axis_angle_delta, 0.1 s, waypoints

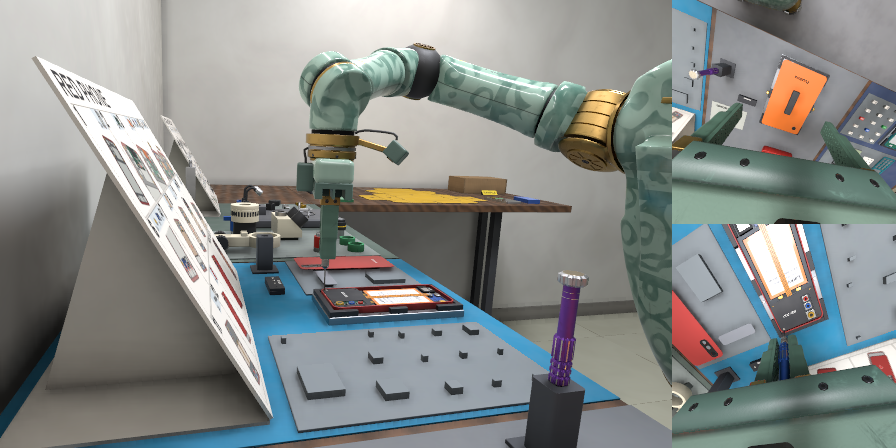R 560 -305 76, 0 0 -100, 32 95 0, 13. L 535 224 234, 0 0 -100, 0 100 0, 110. Base. Camera 807 268 221, -40 -90 -18, -91 40 5

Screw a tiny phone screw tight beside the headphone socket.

right position: 0.0 0.0 0.4; rotation: 0.46 0.39 -0.80 0.4; gripper: 0.0
left position: 0.0 0.0 0.0
base: 0.0 0.1 0.0
